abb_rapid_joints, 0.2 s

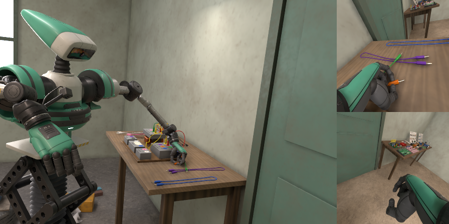R joints 57 104 -50 126 84 -51 51, 427 -354 268, 7 28 -96, 97 -25 -1, 10, tips 17 29 106, 18 65 108, 7 44 74, -10 40 66, -21 39 59. L joints 45 91 -89 72 -7 39 107, 347 560 -4, -2 -36 -93, -100 7 0, 0, tips 17 -36 106, 22 -56 108, 6 -43 68, -10 -40 60, -21 -40 54. Torso joints 308. Base. Camera 885 -832 545, -40 90 -16, 90 42 9
T_ROB_R: MoveAbsJ [56.9,104.1,-49.8,126.3,84.2,-51.3,51.2], vmax, fine, tool0;
T_ROB_R: g_MoveTo 10.2;
T_ROB_R: Set_thumb [17.4,29.4,106.1];
T_ROB_R: Set_index [17.7,65.1,108.2];
T_ROB_R: Set_middle [6.6,43.9,73.7];
T_ROB_R: Set_ring [-10.0,40.3,66.2];
T_ROB_R: Set_little [-21.1,39.3,59.4];
T_ROB_L: MoveAbsJ [44.9,91.0,-88.6,71.7,-6.9,38.5,106.7], vmax, fine, tool0;
T_ROB_L: g_MoveTo 0.0;
T_ROB_L: Set_thumb [17.1,-35.9,105.5];
T_ROB_L: Set_index [21.7,-56.3,107.5];
T_ROB_L: Set_middle [6.3,-43.4,67.5];
T_ROB_L: Set_ring [-9.7,-40.2,59.9];
T_ROB_L: Set_little [-20.7,-40.3,54.3];
Set_torso [308.5];
Set_base [0.0,0.0,0.0];

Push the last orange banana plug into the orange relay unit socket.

T_ROB_R: MoveAbsJ [56.9,104.1,-49.8,126.4,84.2,-51.2,51.2], vmax, fine, tool0;
T_ROB_R: Set_thumb [17.2,28.9,106.3];
T_ROB_R: Set_index [17.4,65.7,108.1];
T_ROB_R: Set_middle [6.6,43.8,73.1];
T_ROB_R: Set_ring [-10.0,40.4,66.0];
T_ROB_R: Set_little [-21.6,39.3,59.5];
T_ROB_L: g_MoveTo 0.1;
T_ROB_L: Set_thumb [18.8,-46.0,100.6];
T_ROB_L: Set_index [21.0,-46.2,101.6];
T_ROB_L: Set_middle [6.3,-43.4,64.5];
T_ROB_L: Set_ring [-9.7,-41.2,56.9];
T_ROB_L: Set_little [-20.7,-40.3,52.3];
Set_base [0.0,-0.1,0.0];
